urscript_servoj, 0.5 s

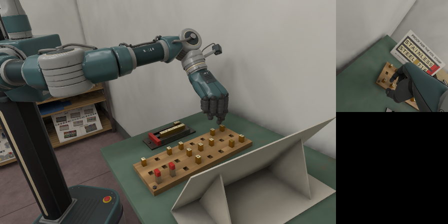R joints 93 17 -90 63 55 -93 90, 714 -96 55, 0 0 -100, 70 -72 0, 8, tips 15 30 124, 15 64 125, 6 43 73, -10 40 66, -21 39 59. Torso joints 545. Camera 738 -672 353, -24 87 -43, 97 23 -9
servoj([1.6184, 0.2979, -1.5713, 1.0993, 0.9557, -1.6152, 1.5720])
rq_move(234)
set_thumb([0.015, 0.030, 0.124])
set_index([0.015, 0.064, 0.125])
set_middle([0.006, 0.043, 0.073])
set_ring([-0.010, 0.040, 0.066])
set_little([-0.021, 0.039, 0.059])
set_torso([0.545])

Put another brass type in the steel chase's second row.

servoj([1.5879, 0.2483, -1.5946, 0.9775, 0.9383, -1.5338, 1.5411])
set_thumb([0.015, 0.031, 0.124])
set_middle([0.006, 0.043, 0.075])
set_ring([-0.010, 0.040, 0.065])
set_little([-0.020, 0.039, 0.059])
set_torso([0.548])
